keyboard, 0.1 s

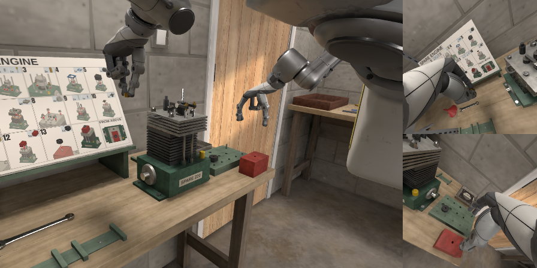R 195 219 924, 0 100 0, -73 0 69, 83, tips 10 1 134, 26 101 136, 7 100 135, -11 44 71. L -170 94 630, 0 100 0, 81 0 -59, 0, tips 17 -40 134, 17 -64 136, 7 -49 68, -11 -46 60. Base. Camera 422, 2 29 96, 100 -6 0

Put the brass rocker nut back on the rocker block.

R> x1 L> d13 r12 w14 e2 x1
